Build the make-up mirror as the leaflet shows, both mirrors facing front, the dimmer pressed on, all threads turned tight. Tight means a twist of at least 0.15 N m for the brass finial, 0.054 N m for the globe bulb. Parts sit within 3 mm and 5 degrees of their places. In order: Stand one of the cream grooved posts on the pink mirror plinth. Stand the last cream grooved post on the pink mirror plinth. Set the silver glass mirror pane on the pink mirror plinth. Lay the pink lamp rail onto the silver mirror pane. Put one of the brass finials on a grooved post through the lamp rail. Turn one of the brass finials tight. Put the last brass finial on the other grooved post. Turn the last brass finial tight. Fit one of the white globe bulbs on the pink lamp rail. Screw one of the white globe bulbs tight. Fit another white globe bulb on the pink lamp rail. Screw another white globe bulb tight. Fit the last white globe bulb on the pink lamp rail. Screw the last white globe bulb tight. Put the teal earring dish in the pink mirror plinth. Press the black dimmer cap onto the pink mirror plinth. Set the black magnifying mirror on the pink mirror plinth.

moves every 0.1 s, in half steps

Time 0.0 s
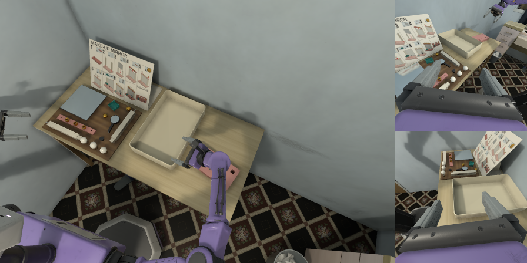C564 R487717338427553544543485589094e513669233 L328709356590539522521506402094e265720268

L500500500500500500495
L501500502496496501500
L501500504489492506485
L503506509479480514500
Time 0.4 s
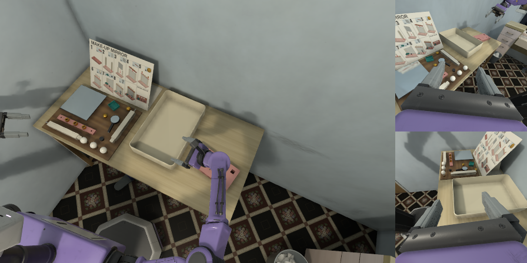C564 R487717338427553544542485589094e513669233 L328709356588541523524503403074e265719268

L505512515469468519486
L508524523456452526500
L512534528447440531500
L511548532445428532500
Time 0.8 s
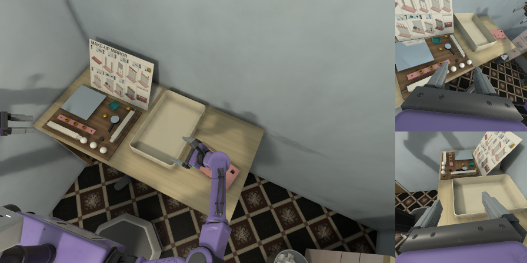C564 R487717337427553544542485589094e513669233 L329713360572562532552484416060e264716270

L512558534448420533500
L510564535454414531500
L510570535458410531497
L508574535466406529500
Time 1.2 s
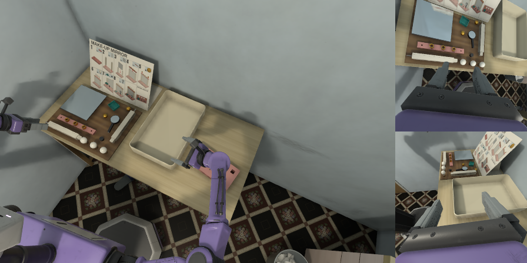C564 R487717338427553544543485589094e513669233 L331723366543581540585478452057e266711279

L507578533474404528500
L505580534482402527500
L505582532491400529500
L505582532499398528500
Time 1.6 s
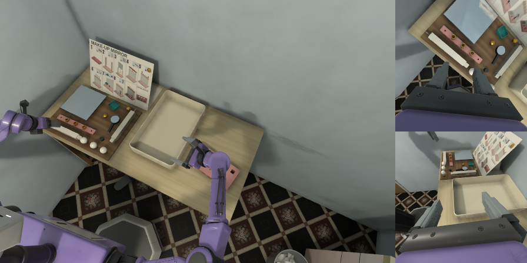C564 R487717338427553544543485589094e513669233 L332739373499591542598493518057e271707293

L504586530506400530500
L500588532514402529500e571498600
L498590530521404531500e583506600
L496586527526412531500
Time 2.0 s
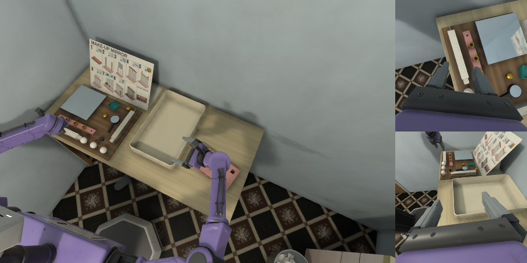C564 R487717338427553544543485589094e513669233 L332754378459584536571504570057e282706310

L495578523527422529500
L493564517525440523500
L493546511520458516500
L494528506512476511500
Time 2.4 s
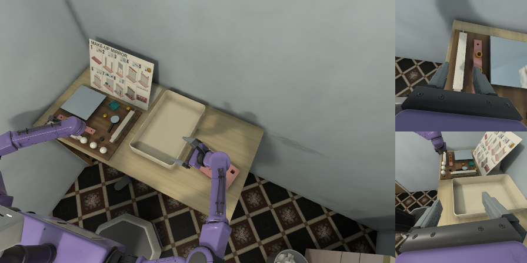C564 R487717338427553544543485589094e513669233 L331765381437572529542500591057e296708322

hold
hold
hold
L500502500
L496510501
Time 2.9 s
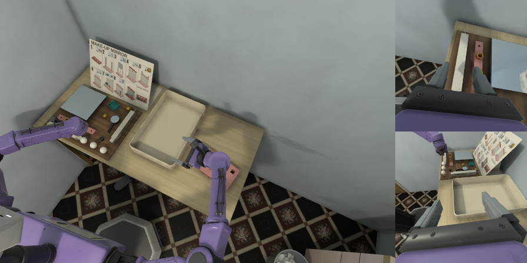C564 R487717338427553544542485589094e513669233 L331766381435571528539500592057e297708323

L492520503
L487536505500502500500
L481548507
L479554507
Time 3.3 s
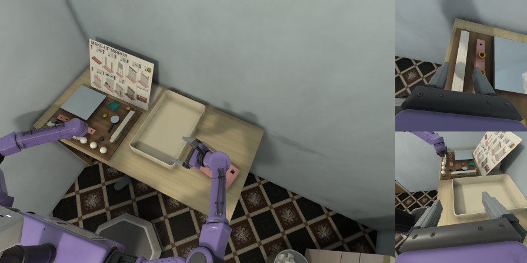C564 R487717338427553544543485589094e513669233 L330770382435571528540500592057e297711323

L479550507
L486540507
L489528504
hold
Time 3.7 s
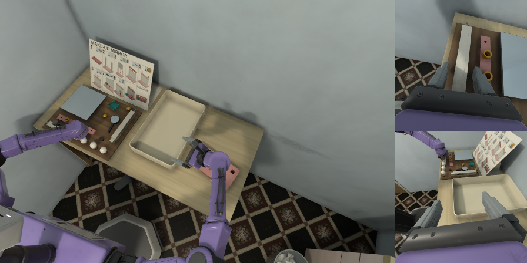C564 R487717338427553544543485589094e513669233 L326779383435571528540500592057e296714322

hold
hold
L500500500500500500460
L500500500500500500460
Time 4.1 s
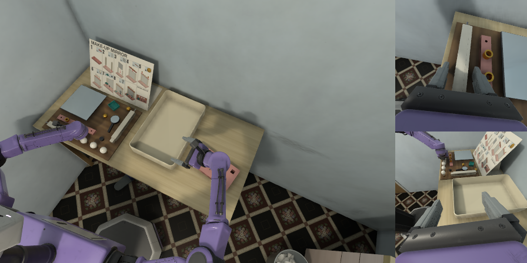C564 R487717338427553544542485589094e513669233 L326780383435571528540500592056e296715322

L500500500500500500460
L500502500500500500490
L500502500500500500490
L500502500500500500490
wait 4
R496500501 L500494500
R494498500 L500486500
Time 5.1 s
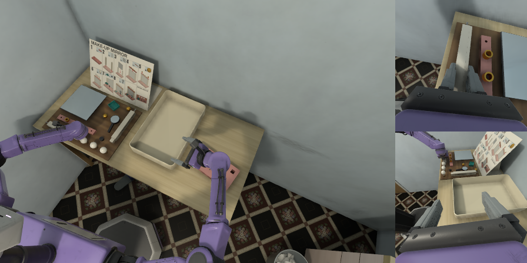C564 R487717337427553544542485589094e513669233 L326780383435571528540500592027e296715322

R489498499497498499500 L501468502
R484496497497498497495 L502448499498502501500
R478496497497498497500 L509426497491508499500
R474494498497498497492 L520412491482518496500
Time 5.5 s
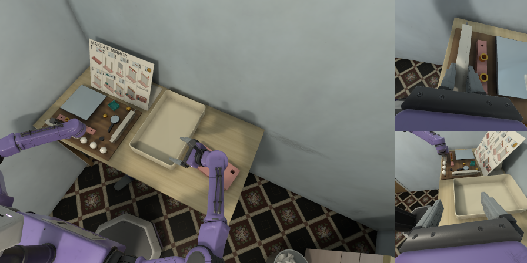C564 R485716337427554542541486590089e512668233 L326772383436571528542501591027e295711321

R470494498495498498500 L539406484469534490500
R466492499495498498493 L559408475455548486500
R459492497494498496500 L580416468445566483500e499464496
R455492499494496496493 L593424462440578480500e507472502
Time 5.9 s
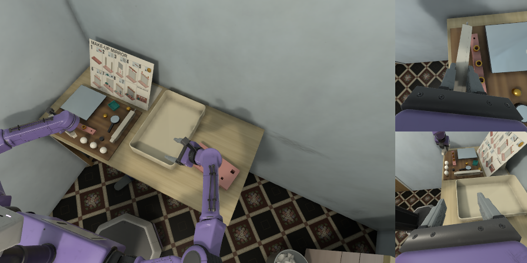C564 R479715337428557540540488591074e510665234 L335756380449582525564517575027e294703320

R450492496492496494500 L604436458443586475500
R444490498492496494493 L610444456446590472500
R442490499492496494500 L613450454453594470500
R442490499492496494494 L613454453459596468500
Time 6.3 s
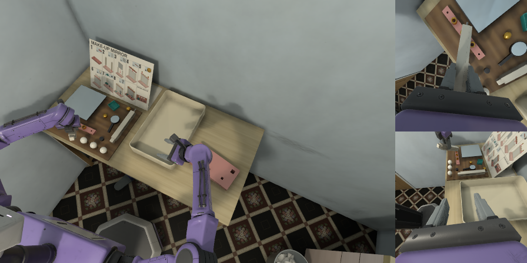C564 R471714337429561536538490592060e505661236 L352746373471594517592523531027e296700321

R442492497492496494500 L615458452467598465500
R442492497492496494500 L616460451472600463500
R441494499492496496500 L616462451479600458500
R441496499492498496500 L618464451487600456500
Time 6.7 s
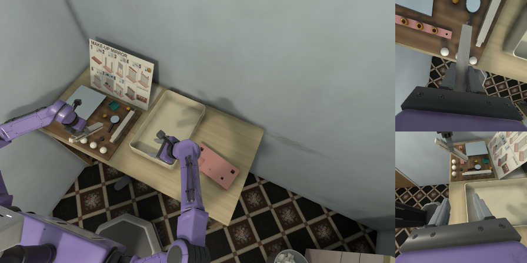C564 R459712337430565530535494594054e500656239 L374738363502600505592500462027e299699323

R445498500492498496500 L617466453494600451500e520522514
R449498501494498496497 L616466451501598449500e522528516
R456498500494496496497 L615466452509596446500e522532516
R460500499 L613466453515594444500e524532515
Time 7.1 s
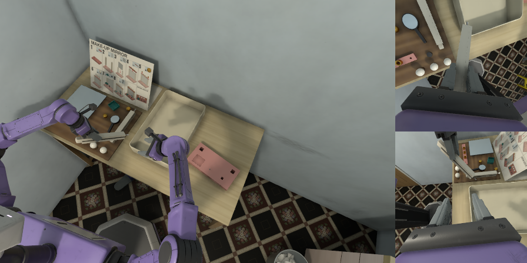C564 R450712337432568526534497594051e495653241 L394732355531595494551478417027e303703326

R464500500495498498500 L611466455522590442500e524538515
R468502500495498498500 L606466457526586440500
R475500500 L594468461529576443500
R479504501497498499500 L577474467529564448500
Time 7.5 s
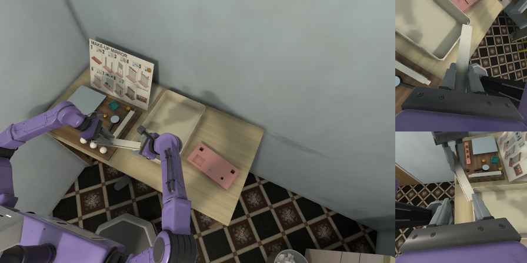C564 R444712337433570523532500595051e492651244 L413726347556581484494484401027e308708328

R485502501 L557482476522548459500
R489502499 L538486483516532471500
R494500500 L518494492509516484500
R497500499499500498500 L508496497
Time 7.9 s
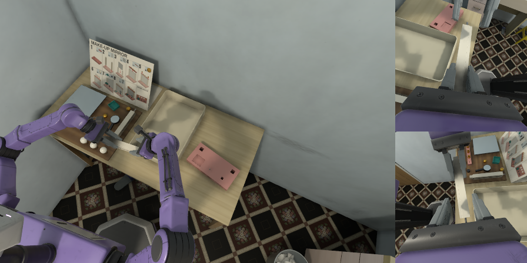C564 R442713337433570522532500595051e491651245 L420723344566572478470499405027e310712329

L502500499501502497500
hold
hold
R494504502
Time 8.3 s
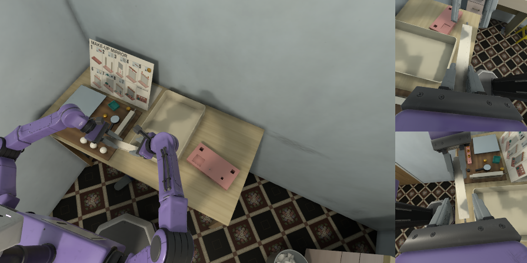C564 R442713337433571522532500595051e491651245 L421723344567571478468500405027e310713329

R489508504
R480516505
R473524507
R469530509
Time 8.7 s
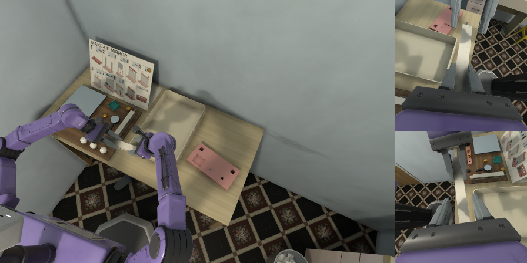C564 R439715338433571522532500595051e490651247 L421723344567571478468500405027e310713329

R468532511
R470530510
R474528509
R481520507
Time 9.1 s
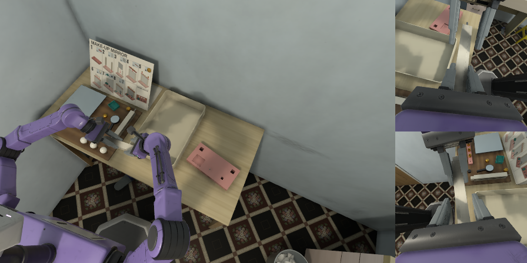C564 R433721340433571522532500595051e488652251 L421723344567571478468500405027e310713329

R487514505
hold
hold
hold
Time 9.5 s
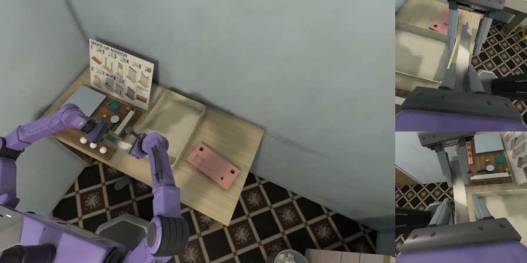C564 R432723340433571522532500595051e487652252 L421723344567571478468500405027e310713329

R499500498499500498460
R499500498499500498460
R500500500500500500460
R500500500500498500490
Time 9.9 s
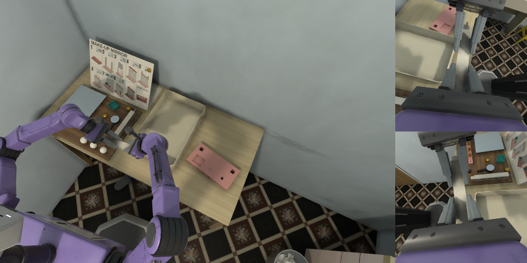C564 R432723340434571522532500595027e487652252 L421723344567571478468500405027e310713329

R500500500502500499490
R500500500502500499490
hold
hold
L500498500497500499500
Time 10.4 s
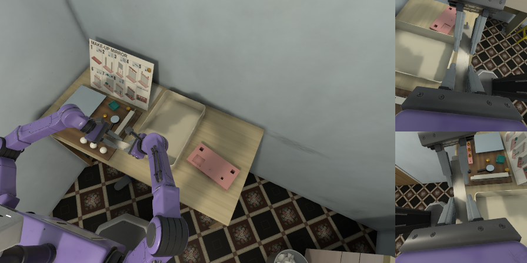C564 R432723340434571522532500595027e487652252 L421723344567571478468501405027e310713329

hold
hold
L499498498
hold
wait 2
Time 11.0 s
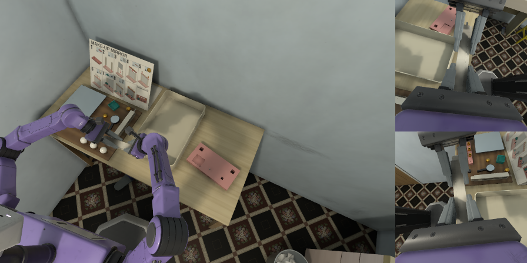C564 R432723340434571522532500595027e487652252 L421723344567571478468500405027e310713329

L500498500500500500525
hold
R500498500500500500500
hold
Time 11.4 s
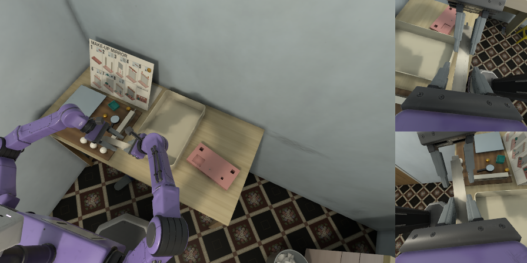C564 R432723340434572522532500595027e487652252 L421723344567571478468501405052e310713329

hold
hold
L496496499
L490488501
L479476505
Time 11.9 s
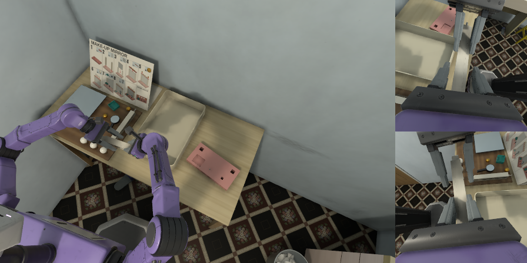C564 R432723340434572522531500595027e487652252 L420722344567571478468500405052e309712329

R502500499502500499500 L470468510
R511500502506498494500 L458458514498494501500
R523500507513494487500 L454454514499488503500
R549498513522488473500 L449450511499474503500
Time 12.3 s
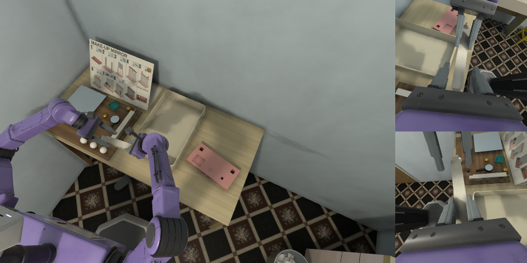C564 R433723341436573524530496595027e487652252 L414716346567571480471500404052e306710327

R572498519533482461500 L449452507501460502500
R603496528542476445500 L447452506501444502500
R624494535547470433500e488484477 L448456501501432502500
R643494540545464423500 L449458501500430500500
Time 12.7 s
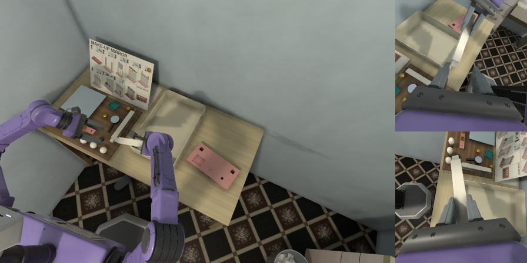C564 R446723344451581532516472595027e485649248 L406708347570572497495500400052e296706322

R652494541541462418500 L456464500501436497500
R656498541536462415500 L466474501501452497500
R656502541529462414500 L479482501501466497500
R656510541522462412500 L490490501
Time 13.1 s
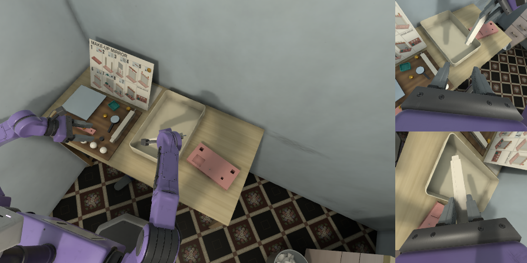C564 R472722352484587546475451584027e482647247 L398702347567571522531500405052e290703317

R653520540515462410500 L496496501500492500500
R646536536510464412500 L498500501
R634550534505468416500e455512560
R613562527500474426500e444520572 Le503506503
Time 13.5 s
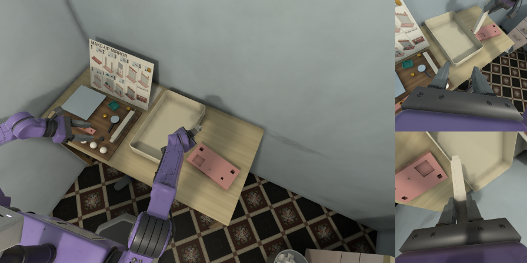C564 R502727359522581555432473568027e476648254 L397702348566571526537500407052e289703317

R590566522497478437500e436528577
R560562515497484454500e435530569
R537552508498490469500e444528558
R518538502499496484500
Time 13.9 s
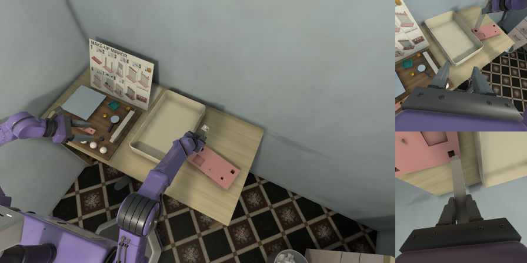C564 R515738363540572557420497560027e466653266 L397702348566571526537500407052e290703317

R508526499
R504516499499500498500
R500508500
hold
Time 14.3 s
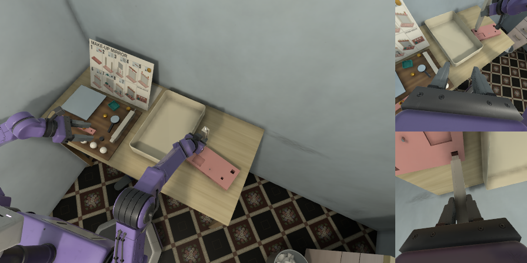C564 R516742363542571557420500559027e463654269 L397702347566571526537500407052e290703317

hold
R499500498
hold
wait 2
R499502496501500497500
